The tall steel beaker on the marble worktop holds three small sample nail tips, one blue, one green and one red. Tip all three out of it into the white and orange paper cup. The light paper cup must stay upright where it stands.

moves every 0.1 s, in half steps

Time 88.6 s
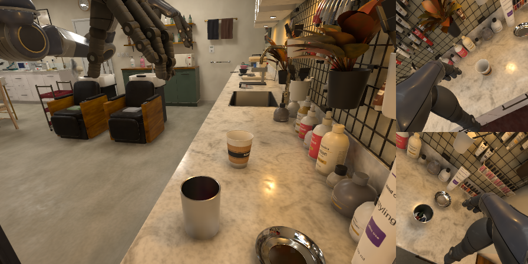C523 R476507325500600500598500478096t515488623i521606624m504606625r487607622l472604602e424465256 L478497423500600500402500522096t515512623i521394624m504394625r487393622l472396602e403495463

R496498497 L496498497
L499508489496500500500
L505526476489498501500
L513544463482496501500
L517560449475494500500
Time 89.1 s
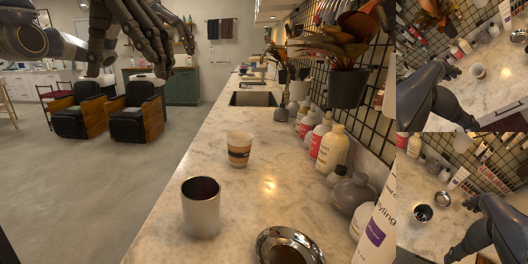C523 R475507324500600500598500478096t515488623i521606624m504606625r487607622l472604602e424465256 L480504417500599489402502520096t515512623i521394624m504394625r487393622l472396602e405501462

L519570441471494502500e507570484
R497500499 L520574438469494502500e504572479
L520574438469494502500e501580474
L520576438469494502500e498582469
L520576438467492503500e494582464
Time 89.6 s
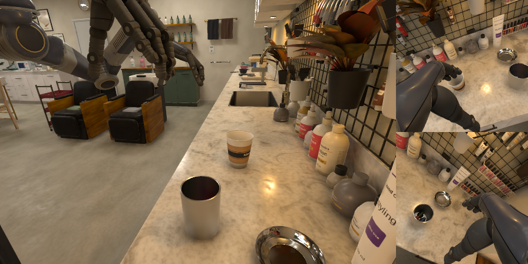C523 R476507325500600500598500478096t515488623i521606624m504606625r487607622l472604602e424465256 L486523401499593463401504514096t515512623i521394624m504394625r487393622l472396602e405522456

L519578436466492501500e489584456
L518578437466492501500
L518578439466492501500
L518576442466492501500
L516574443466492501500
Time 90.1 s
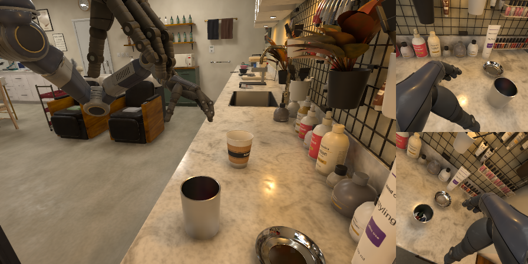C523 R476507325500600500598500478096t515488623i521606624m504606625r487607622l472604602e424465256 L493546381501574432400505504096t515512623i521394624m504394625r487393622l472396602e400545441

L515572446464492502500e474558437
L513570449465492504500
L510566453465492504500
L508564454466492501500
L507560459466492501500
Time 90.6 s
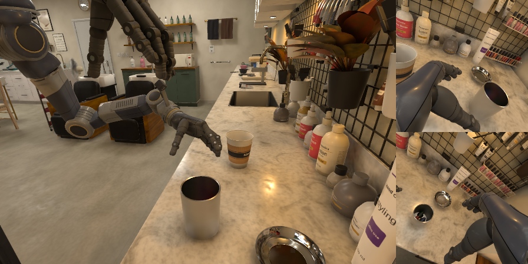C523 R476507325500600500598500478096t515488623i521606624m504606625r487607622l472604602e424465256 L496563368504550413400503497096t515512623i521394624m504394625r487393622l472396602e393559422

L505554465467492503500
L503544473471494502500
L500532479478496501500
L499518489487496501500
L497506495
